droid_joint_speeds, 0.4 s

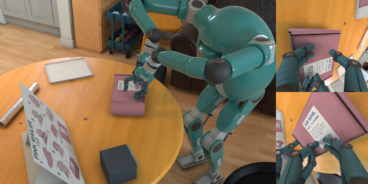R joints 107 64 -82 127 -118 69 73, 494 -89 107, 44 17 -88, -82 -32 -47, 10, tips 0 -16 146, 12 11 146, -12 12 147. L joints 115 45 -89 104 -114 61 64, 561 -25 104, 44 -24 -87, 76 -42 50, 41, tips 0 29 146, 12 -29 147, -12 -29 147. Torso joints 400. Base. Camera 1098 989 970, -39 -69 -60, -88 46 4

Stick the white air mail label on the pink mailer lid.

[0.04, 0.92, 0.09, 0.36, 0.51, -0.19, -0.53, 0.69, 0.000, -0.008, 0.000, 0.000, 0.022, 0.000, 0.000, 0.011, 0.000, 0.12, 0.10, 0.10, -0.01, 0.33, 0.17, -0.09, 0.68, 0.000, 0.000, 0.000, 0.000, 0.011, -0.003, 0.000, 0.011, -0.003, 0.001, 0.000, 0.000, 0.000]
